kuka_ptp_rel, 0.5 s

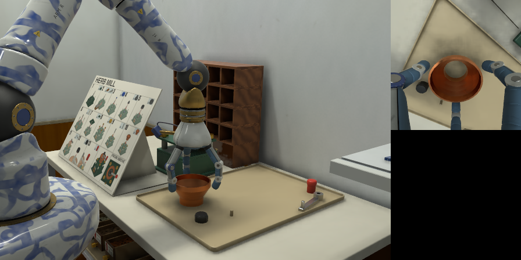R joints -32 32 -38 117 29 41 -31, 465 4 879, 0 -1 -100, 99 12 -1, 101, tips 0 -59 147, 51 29 147, -51 30 147. Torso joints 526. Base. Camera -52 -717 1219, 57 79 -23, 81 -59 1

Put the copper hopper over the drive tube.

GRIP(93.4)
SET_thumb({thumb_x 0.0, thumb_y 1.4, thumb_z 0.1})
SET_index({index_x -3.2, index_y -2.5, index_z 0.0})
SET_middle({middle_x 4.5, middle_y -2.5, middle_z 0.0})
